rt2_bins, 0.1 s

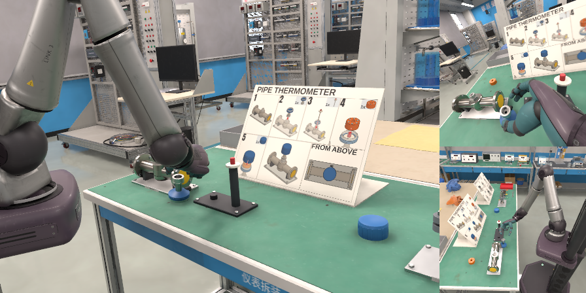R 409 115 905, -21 78 -59, 96 27 0, 50, tips 15 15 125, 23 79 126, 6 79 126, -10 40 66, -22 39 60. Base. Camera 190 -858 1214, 31 92 -26, 94 -34 -8

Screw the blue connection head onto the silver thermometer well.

0 128 127 125 133 129 120 124 128 128 128 128 128 128 128 128 128 128 128 128 128 128 128 128 128 128
